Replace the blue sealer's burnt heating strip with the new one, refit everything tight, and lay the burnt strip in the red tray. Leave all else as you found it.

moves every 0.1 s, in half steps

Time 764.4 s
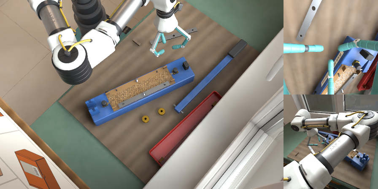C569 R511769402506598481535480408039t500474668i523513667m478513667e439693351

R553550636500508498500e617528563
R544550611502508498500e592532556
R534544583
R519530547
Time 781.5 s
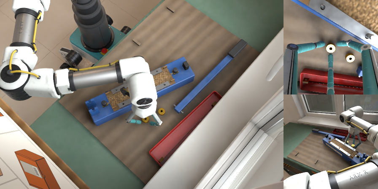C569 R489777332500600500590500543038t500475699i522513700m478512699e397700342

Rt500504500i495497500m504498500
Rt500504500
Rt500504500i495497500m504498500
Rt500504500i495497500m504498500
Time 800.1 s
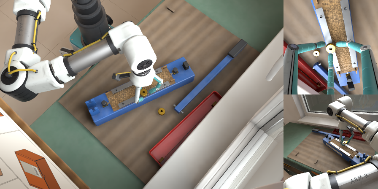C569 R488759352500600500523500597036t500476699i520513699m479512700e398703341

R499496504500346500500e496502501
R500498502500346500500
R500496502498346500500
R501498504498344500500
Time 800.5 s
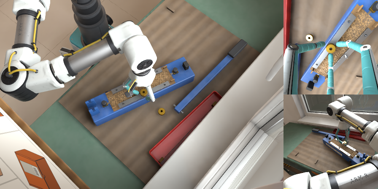C569 R487759352500600500439500579036t500476699i520513699m479512700e398703342

R502498502500346500500t500504500i497497500m504497500e498502500
R500498502500346500500i496497500m505497500
R500496502500364500500t500504500i496497500m505497500
R499496504500410500500t500504500i496498500m505497500
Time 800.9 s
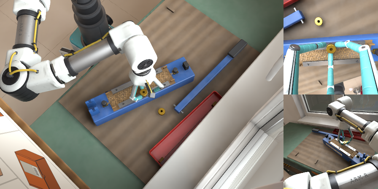C569 R488759352500600500400500505027t500480699i517510700m483510700e398704342

R499496504500474500500t500504501i500499500m505497500
R499498504500550500500t500504501m501500500
R500498502500606500500t500501500i496498499m504498499e496496499
R500498502500640500500t500508496i485493495m513492495
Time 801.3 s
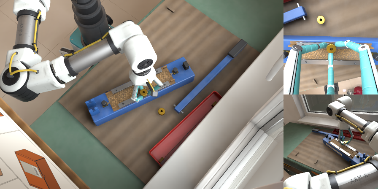C569 R488759352500600500401500513025t500483700i518510700m484510700e398704342

R500498502498650500500t500515494i476488491m522486491
R500498502498654500500t500517493i477488490m523484489
R500496502498654500500t500518493i475487489m524482488e498498500
R500496502500656500500i475487490m523482489
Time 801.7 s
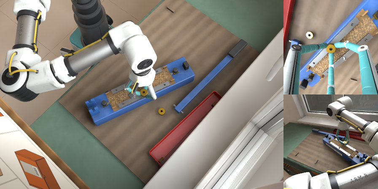C569 R487759352500600500446500584021t500484698i515509699m487509699e398704341

R500496502500654500500i476487490
R500496502500654500500e494496501
R499496504500654500500
R499496504500656500500
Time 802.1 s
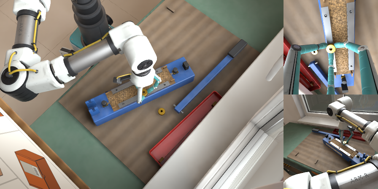C569 R487759352500600500531500595021t500483698i515509699m486509700e398703342

R499496504500656500500i476488490m522481489
R499496504500656500500e498496500
R499496504500654500500
R499496504500654500500
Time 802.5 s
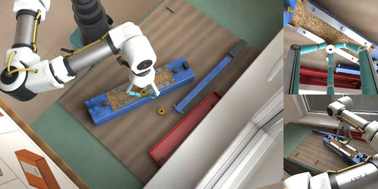C569 R487759352500600500594500535021t500483698i514509699m485508700e397702341

R500496502500654500500
R499496504500654500500i478487491e502496500
R499496504500654500500
R499496504500654500500
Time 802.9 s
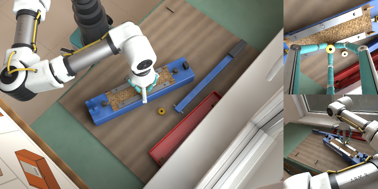C569 R488760352500600500587500450021t500483698i513509699m485507700e397702341

R499496504500656500500
R501496504500656500500e500496500
R501496504500656500500
R501496504500654500500
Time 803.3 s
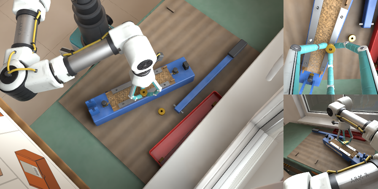C569 R487760352500600500515500401021t500483698i513509699m485508700e398701341

R501496504500654500500i479486491
R501496504500654500500e494498501
R501496504500636498500t500511496i487491495m515489494
R501496504498592498500t500502499i498499499m503498499
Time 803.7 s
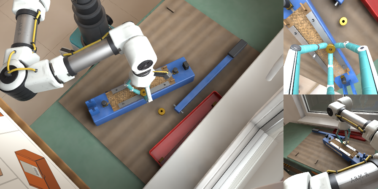C569 R487760352500600500434500425021t500483698i514509699m485508700e398701342

R501496504t500499500i500501500m499500500
Rt500498500i501501500m499500500
Rt500498500i501501500m498500500
R499496504500500500500t500497500i502501500m498500500
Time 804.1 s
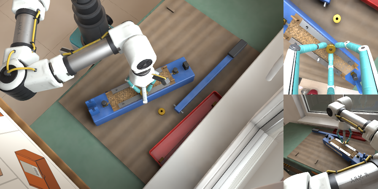C569 R488759352500600499421500439026t500481698i516511699m483510700e397701342

Ri503501499m497500499
hold
R500498502500496500500t500499500i502501500m497502500
R500498502500460500500t500498501i502501501
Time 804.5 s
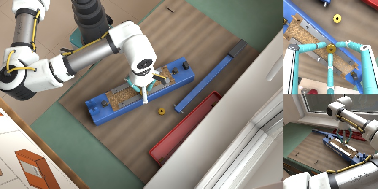C569 R488759352500600500421500439031t500479698i518512699m480510699e397701342

R500498502500412500500i502500501
R500496502500372500500t500498501m500501500e498502500
R500496502500354500500
R500498502500348500500
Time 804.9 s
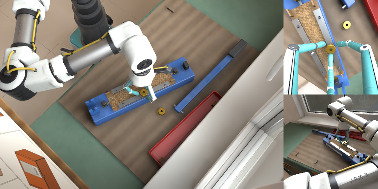C569 R488759352500600500469500405035t500476700i520512699m479512700e397701342

R500498502500346500500
R500498502500344500500e498502500
R499498504500344500500
R499496504498346500500
